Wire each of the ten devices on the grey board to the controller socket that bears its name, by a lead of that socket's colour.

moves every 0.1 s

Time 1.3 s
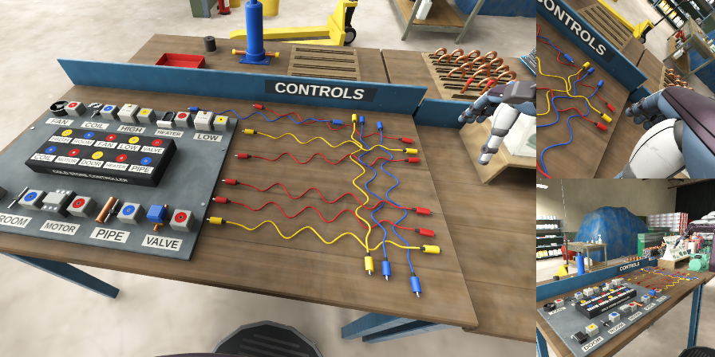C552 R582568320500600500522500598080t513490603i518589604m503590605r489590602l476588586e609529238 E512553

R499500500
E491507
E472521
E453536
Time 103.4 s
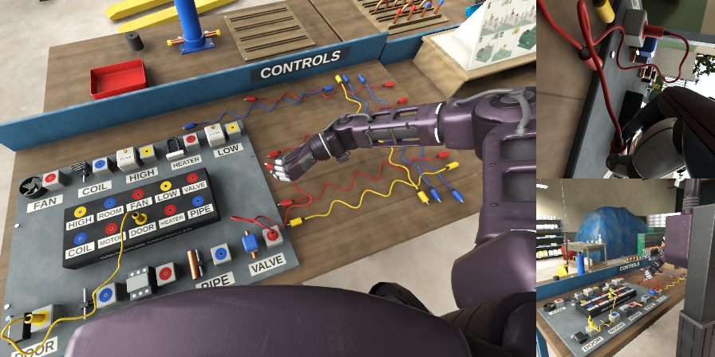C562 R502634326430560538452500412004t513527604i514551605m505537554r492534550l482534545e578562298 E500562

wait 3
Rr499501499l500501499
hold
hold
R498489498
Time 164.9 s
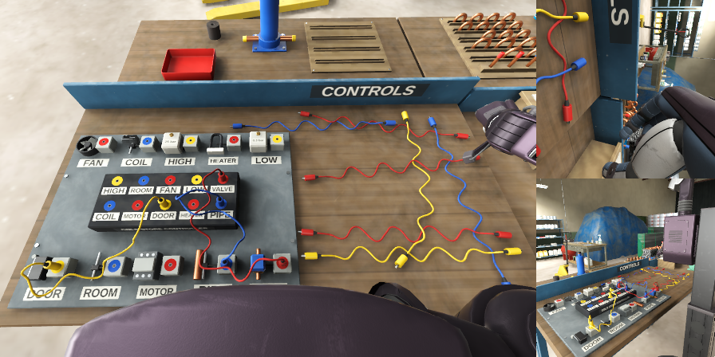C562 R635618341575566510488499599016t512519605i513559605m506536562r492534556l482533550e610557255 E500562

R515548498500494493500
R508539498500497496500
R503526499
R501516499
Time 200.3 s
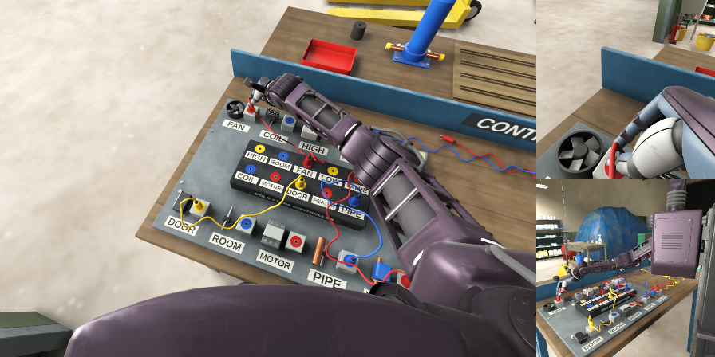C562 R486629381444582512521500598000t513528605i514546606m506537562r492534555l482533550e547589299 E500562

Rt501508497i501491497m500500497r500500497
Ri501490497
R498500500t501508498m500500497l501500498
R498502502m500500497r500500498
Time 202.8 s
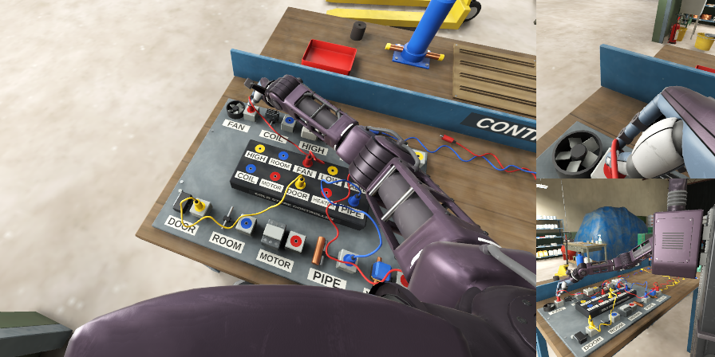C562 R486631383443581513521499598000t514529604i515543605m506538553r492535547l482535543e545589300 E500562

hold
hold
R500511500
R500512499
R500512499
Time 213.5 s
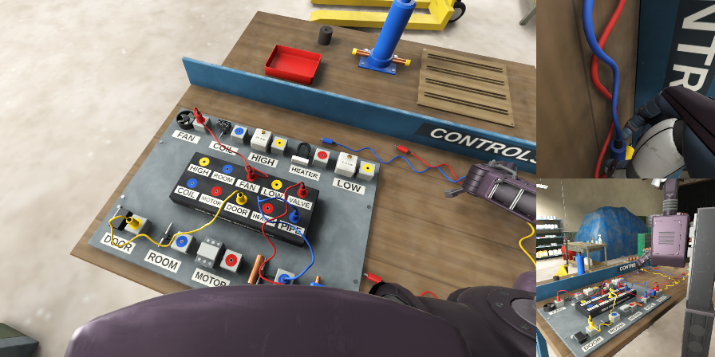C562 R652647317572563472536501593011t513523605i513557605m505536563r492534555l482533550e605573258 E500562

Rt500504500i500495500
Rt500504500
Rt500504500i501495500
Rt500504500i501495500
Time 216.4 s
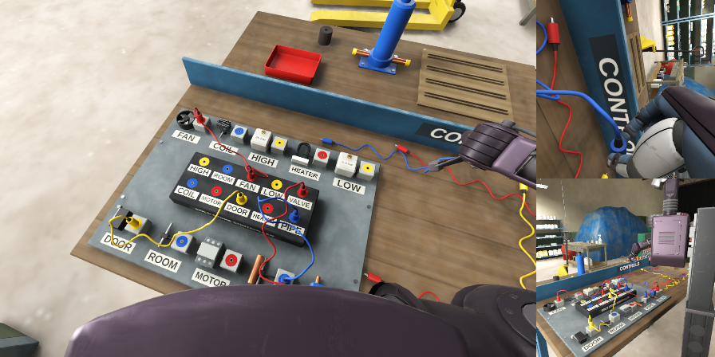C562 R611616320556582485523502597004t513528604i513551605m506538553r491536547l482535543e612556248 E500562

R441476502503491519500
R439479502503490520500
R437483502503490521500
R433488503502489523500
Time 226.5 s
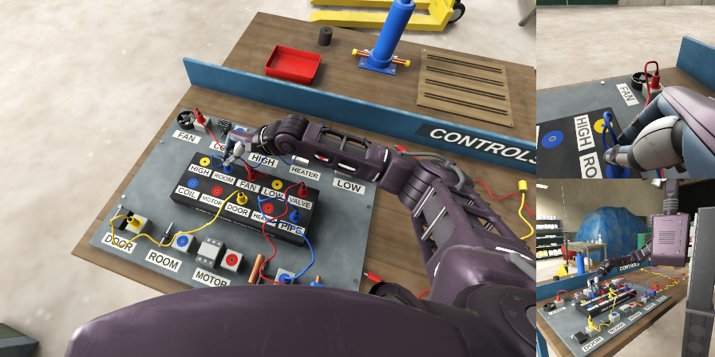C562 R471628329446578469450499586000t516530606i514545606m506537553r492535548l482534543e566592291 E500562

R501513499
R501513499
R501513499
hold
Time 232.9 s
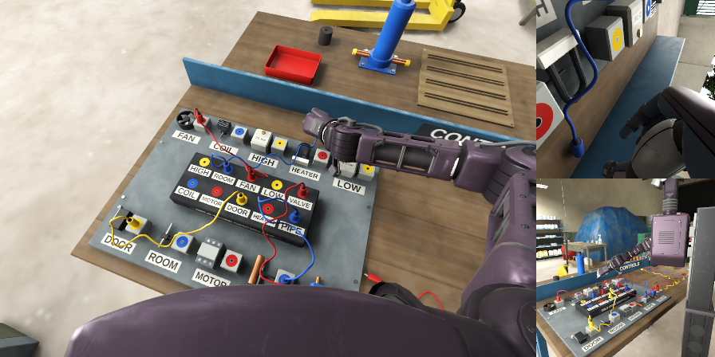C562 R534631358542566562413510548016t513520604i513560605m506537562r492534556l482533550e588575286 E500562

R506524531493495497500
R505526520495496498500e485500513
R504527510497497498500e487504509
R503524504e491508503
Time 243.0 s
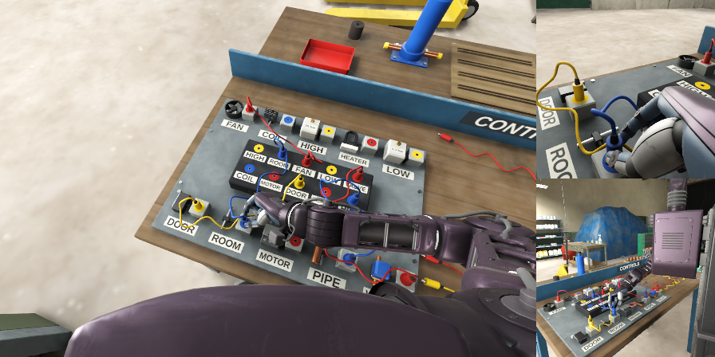C562 R485634292440578482466496594003t515529604i514550605m506538553r492536547l482535543e585597267 E500562

R499504500i503477489
R499504500500500500500
Re501498501
hold
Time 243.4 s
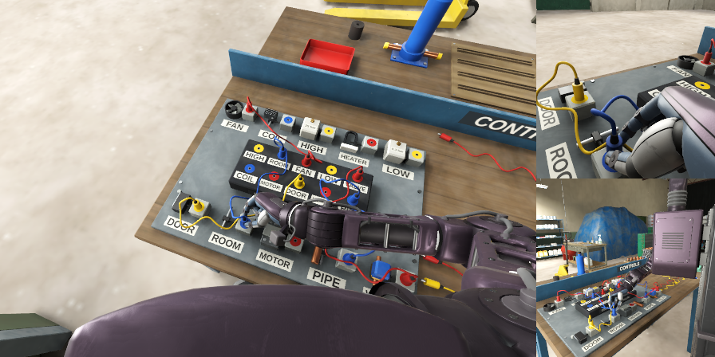C562 R485634292440578482466495594003t515529604i514550605m506538552r492536547l482535543e586597267 E500562

hold
hold
R499501499l500501500
R499500500t500517493i502483493m500499502r500499501l500500501
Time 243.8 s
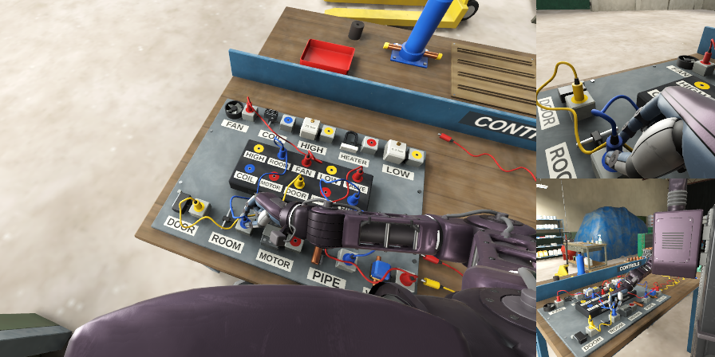C562 R485634292440578482466496594003t515529604i514550605m506538552r492536547l482535543e586597268 E500562

R499500500t498504498i499496498m500498506r500499503l500499503
R499499500t498495500i499505500m499500507r500497506l500499504
R501493501498500499500t498494500i498507500m499500508r500499507l500499503
R502487502496500498500t498493501i499506501
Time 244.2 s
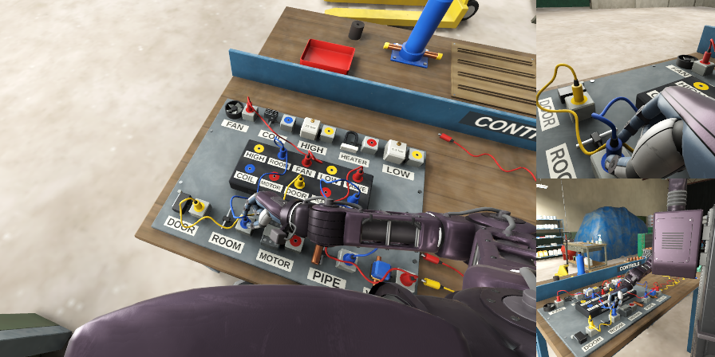C562 R486632292441578481466498594009t513524604i513556605m505537561r492534553l482534547e586596268 E500562

R501489502496500499500t499496501r500500503l501499503
Rt500499500i499500500
Ri500499500
Rt500501500l500500501
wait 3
R500501501
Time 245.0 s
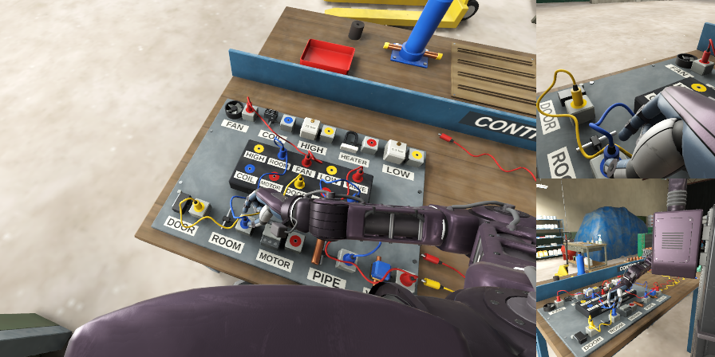C562 R486630292441578479466500594012t513522605i513557606m505537562r492533555l482533550e587594270 E500562

hold
hold
hold
R495499498
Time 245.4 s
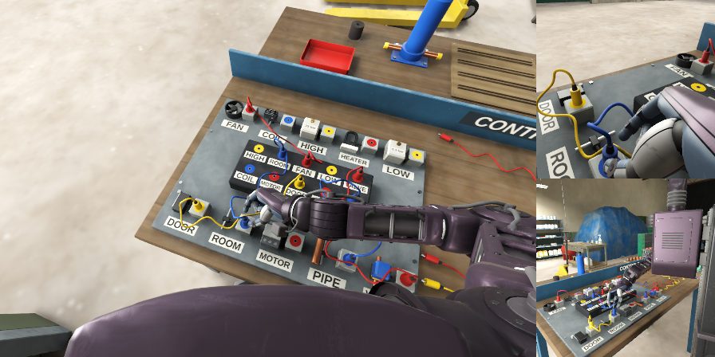C562 R486630293441578479466500594012t513522605i513557606m505537562r492533555l482533550e587594270 E500562

R492498496501500499500t500505500i500494500
hold
R497499499t500505500i500494500
Rt500505500i501494500
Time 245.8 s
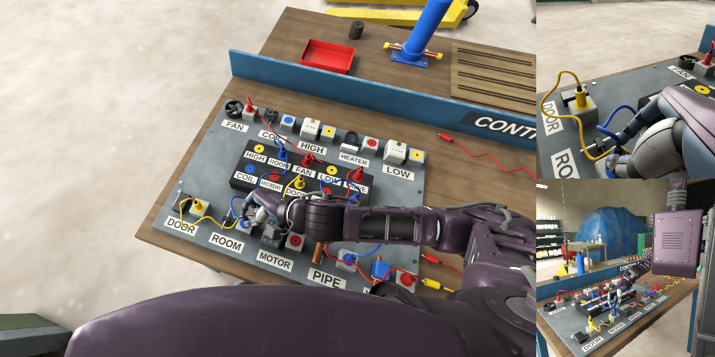C562 R484630292442579479466500594004t513527605i513551606m505537562r492533555l482533550e585595271 E500562

Rt500505500i501494500
Rt500505500i501494500
Ri501494499
Rt500504498
Rt500508497i501491497m500500498r500501498l500500499
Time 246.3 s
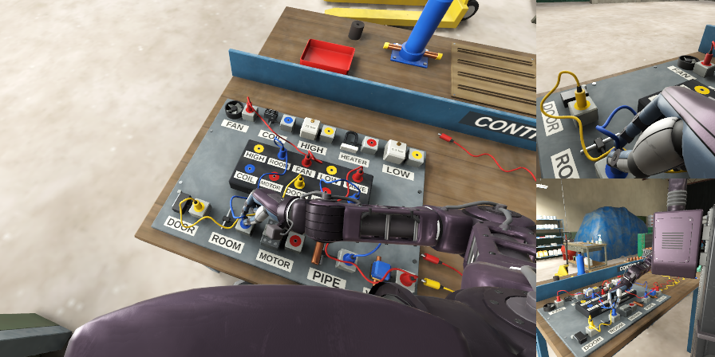C562 R484630292442579479466500594000t513530605i514546606m505537562r492533555l482533550e585595271 E500562

Rt501511495i502489495m500500497r500500497l500500498
Rt501512496i502488495l501500498
R498502500m500500497r500500498l501500498
R497502500r500500498l501500498
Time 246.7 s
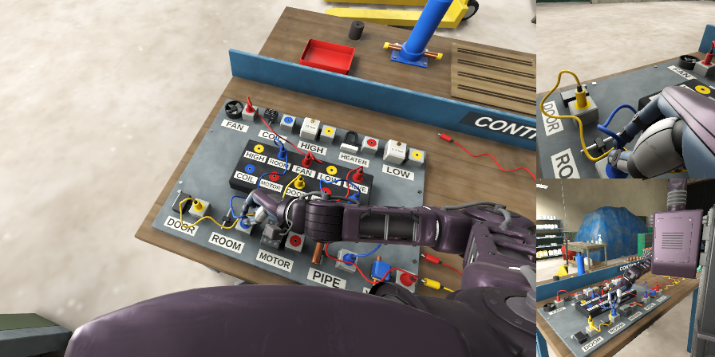C562 R484630292442579479466500594000t513531604i515545605m505537559r492534552l483533547e585596271 E500562

Rm501500497r500500498
R498502501r500500498l500500498
hold
Rm500500498r500500498l500500498
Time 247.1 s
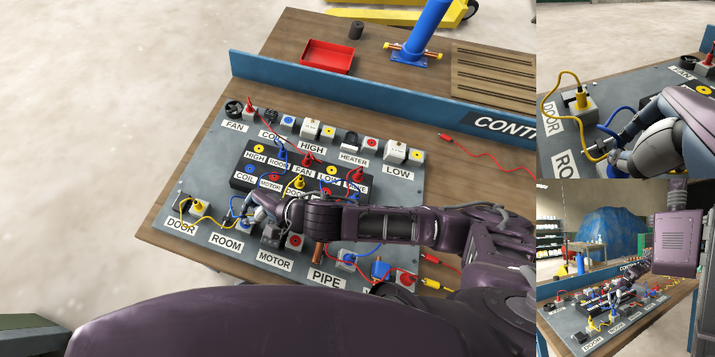C562 R484630292442579479466500594000t513531604i515545605m506537556r492534550l482533545e584596271 E500562

R499502500
R500504500
R500507500m500500498r499501498l500501499
R501510500
R501511499
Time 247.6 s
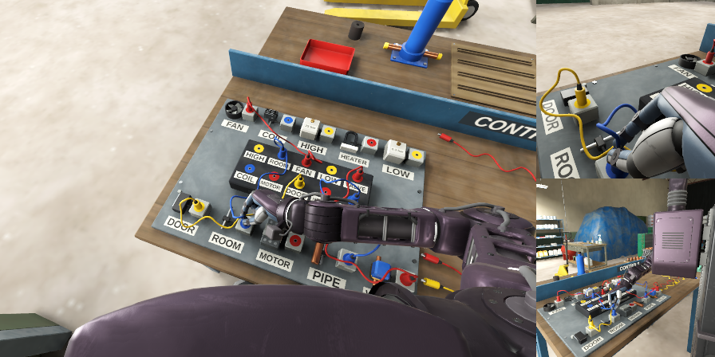C562 R484631292441578480466499594000t514531604i515545605m506537554r491534548l482534544e585596271 E500562

hold
hold
R499503500500500499500m500501499r500501500
R499498500t499506498i500495498m500500501r500500501l500500501
R499498500500500500500t498496500i498505500m500500505r500500505
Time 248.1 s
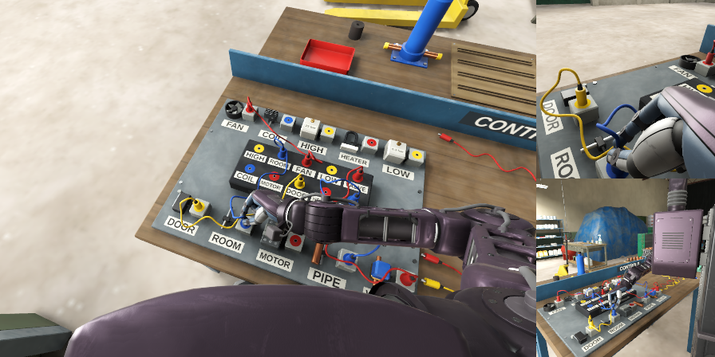C562 R484631292441578480466499594000t514531604i515546606m506537553r491535548l482534544e585596270 E500562

R500497500t499489500i498513500m500499507r500499504l500499504
R505490502t499489500i498513499
R509481505t500491500i499510500m500500502r500500502
R505471511t500496500m500500502e507480516
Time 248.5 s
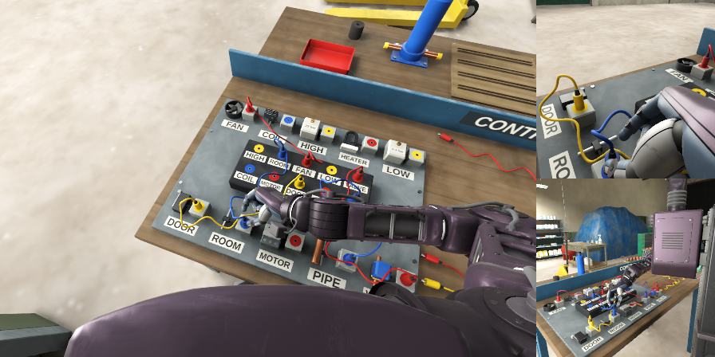C562 R486627293441578480466499594014t512520604i513558605m506537560r492534552l482533547e587593271 E500562

R497463518t500499500i500501500r500500502l500500501
R484462527l500500501
R474465533m500500502r500500502l500500501
R470473535r500500502l501500501
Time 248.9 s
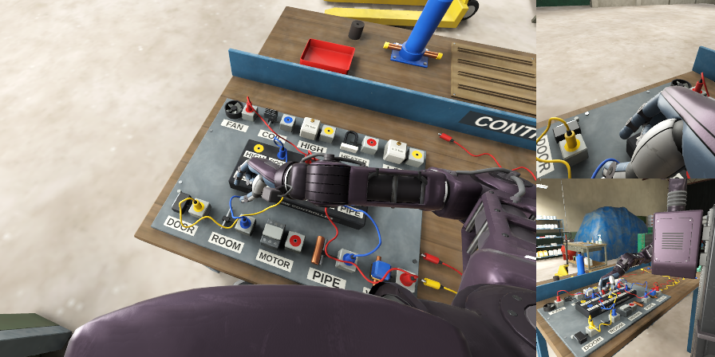C562 R481612303441578480466499594016t513519604i513559605m506536561r492534554l482533548e582586284 E500562

R471479533l501500501
R477486525
R485491516l500500501
R493495508
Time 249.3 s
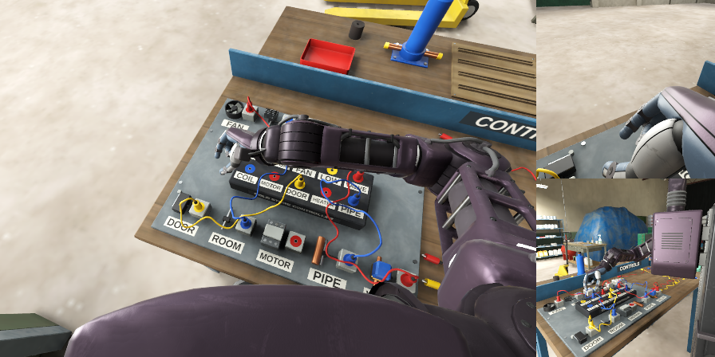C562 R472605314441578479466499594016t513519604i513559605m506536562r492534556l482533549e573582293 E500562

hold
hold
hold
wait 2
R498500498
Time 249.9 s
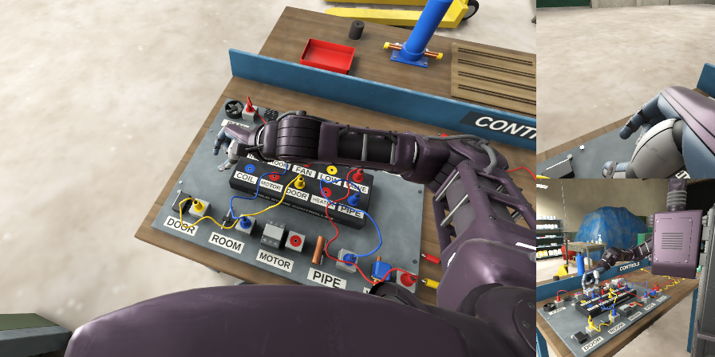C562 R472605315441578480466499594016t513519604i513559605m506536562r492534556l482533550e572582294 E500562

Re500497501
hold
hold
hold
hold
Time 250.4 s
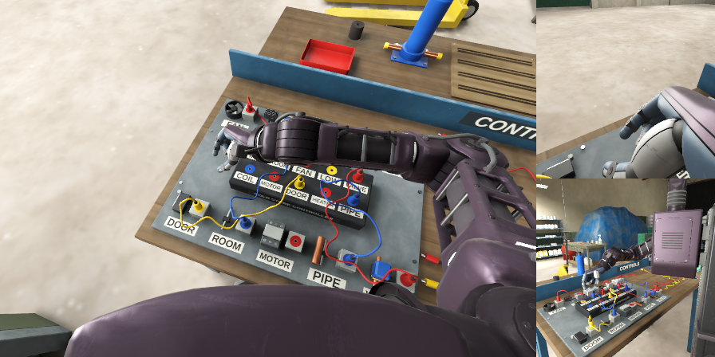C562 R472605315441578480466499594016t513519604i513559605m506536562r492534556l482533550e572582294 E500562

B499496498
B497489496
B495481492
B493473489
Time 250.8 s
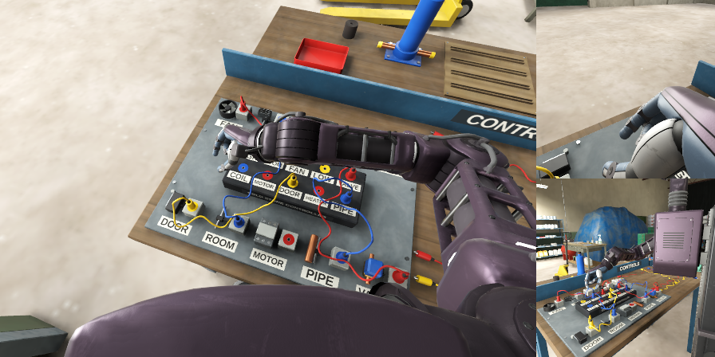C562 R472605315441578480466499594016t513519604i513559605m506536562r492534556l482533550e571582295 E500562

B491466485
B489460483
R501500499 B487454480
B485448478
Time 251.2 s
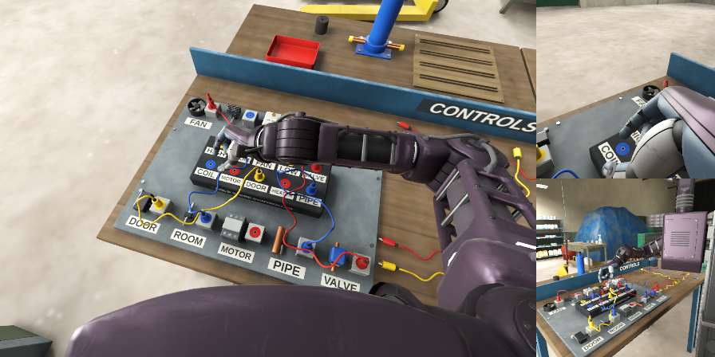C562 R472606315441578480466499594016t513519604i513559605m506536562r492534556l482533550e570582295 E500562

B483443475
B482439473
B482437473
B481433472
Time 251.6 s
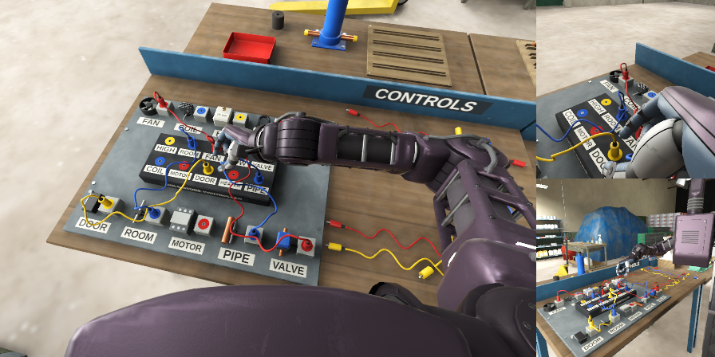C562 R472605315441578480466499594016t513519604i513559605m506536562r492534556l482533550e568582296 E500562

B481434472
B481433471
B481434471
B481436472
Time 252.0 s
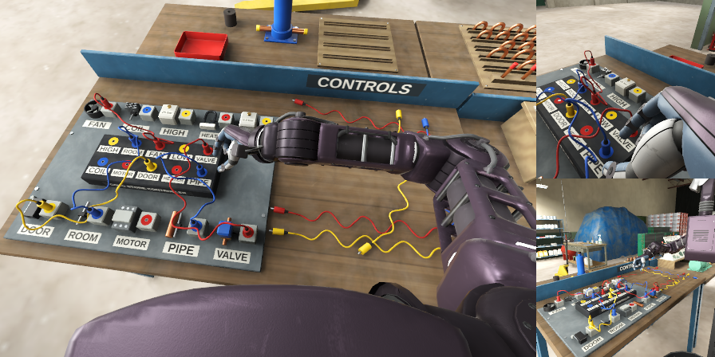C562 R472605315441578480466499594016t513519604i513559605m506536562r492534556l482533550e568582296 E500562

B482438473
B483441474
B484446477
B486451479
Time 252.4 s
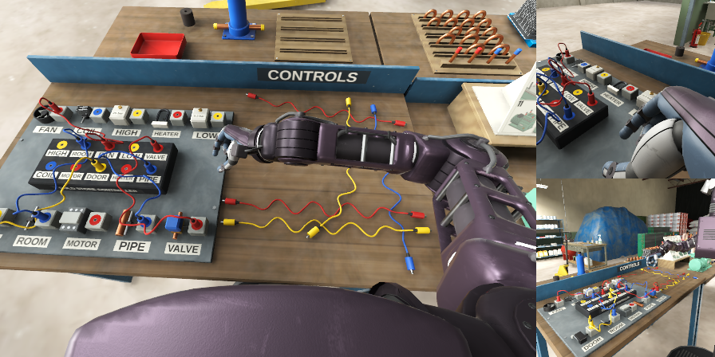C562 R471605315441578480466499594016t513519604i513559605m506536562r492534556l482533550e568582295 E500562

B488456481
B490462484
B491469487
B494477490
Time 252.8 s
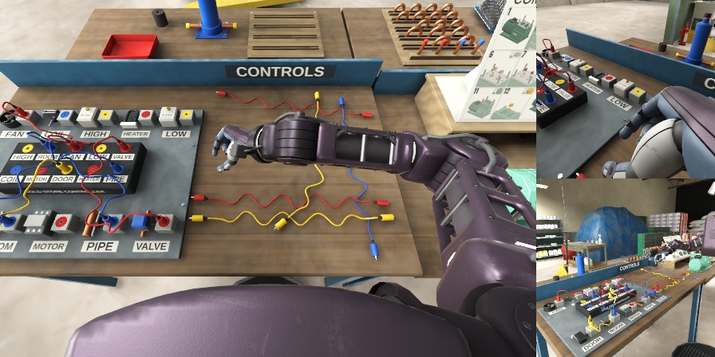C562 R471605315441578480466499594016t513519604i513559605m506536562r492534556l482533550e570582295 E500562

B496485493
B498493497
hold
hold
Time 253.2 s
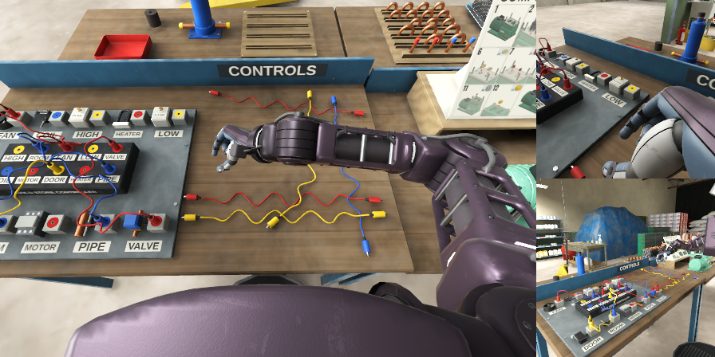C562 R471605315441578480466499594016t513519604i513559605m506536562r492534556l482533550e572582294 E500562

hold
hold
R509499494
R518498489502499501500
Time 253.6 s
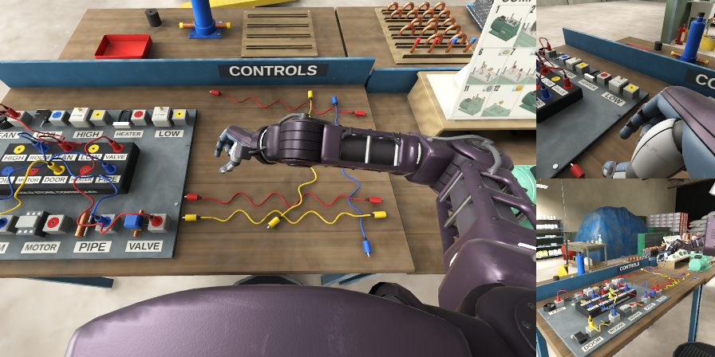C562 R474605313441578480466499594016t513519604i513559605m506536562r492534556l482533550e574582293 E500562

R528498484510495504500
R534499482519491508500
R537499481526487510500
R537499482528483510500
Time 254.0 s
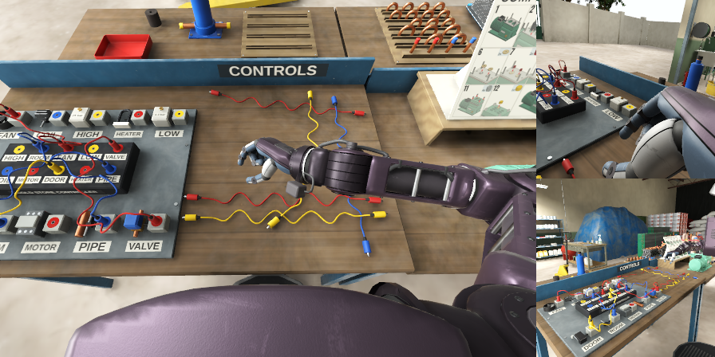C562 R488604307435575493455469584016t513519604i513559605m506536562r492534556l482533550e590582278 E500562

R536500483528480509500
R536500485527477507500
R537500487525475504500
R540499489523473501500e517451495
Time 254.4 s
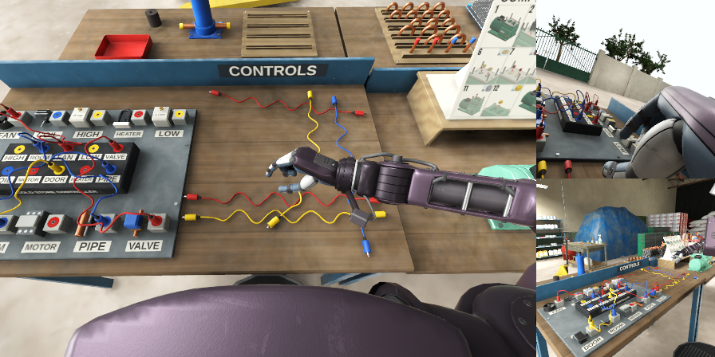C562 R503604301430571499437439547016t513519604i513559605m506536562r492534556l482533550e604568266 E500562

R542502490517471494500e511458497
R543508489510470486500e506463501
R540518491500472479500
R536525495492476475500
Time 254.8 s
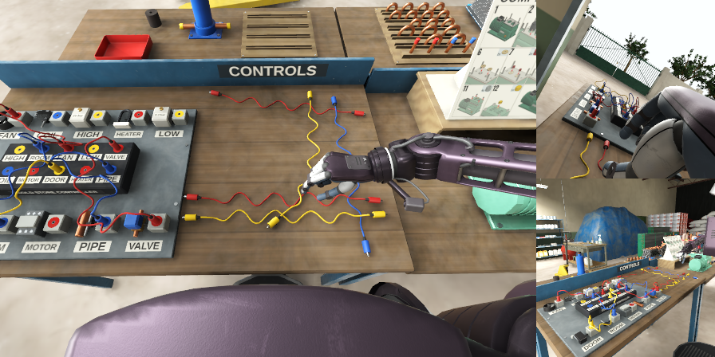C562 R521610296449584481414450511016t513519604i513559605m506536562r492534556l482533550e607553266 E500562

R528531500484482473500e485488531
R521535504479486473500e478500538
R513539505475489475500e470510544
R509540506474491478500e464516545
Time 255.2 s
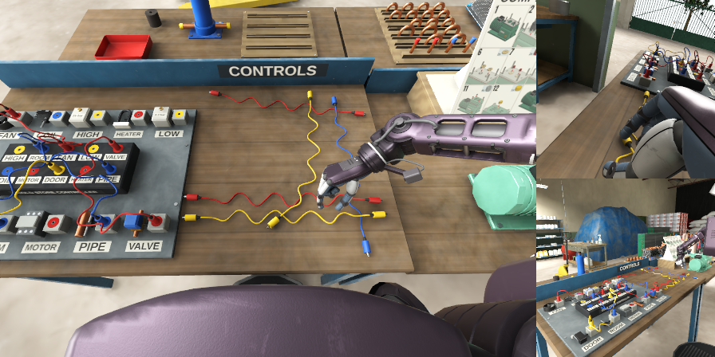C562 R531625295486584447401485503016t513519604i513559605m506536562r492534556l482533550e599553280 E500562

R506539505478494483500
R504535504483496488500
R503527502491498493500
R502518501
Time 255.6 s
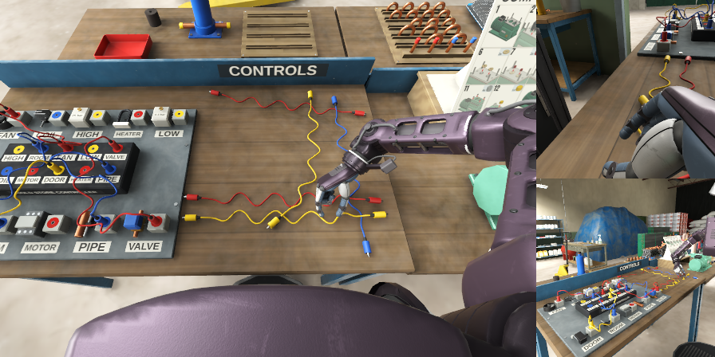C562 R534637296501572430400500499016t513519604i513559605m506536562r492534556l482533550e586561292 E500562

R501509500
hold
hold
hold
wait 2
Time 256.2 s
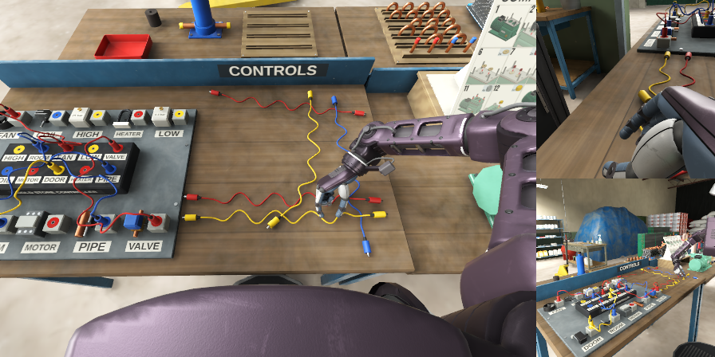C562 R534639297501572431400500499016t513519604i513559605m506536562r492534556l482533550e586562293 E500562

R499498499
hold
hold
hold
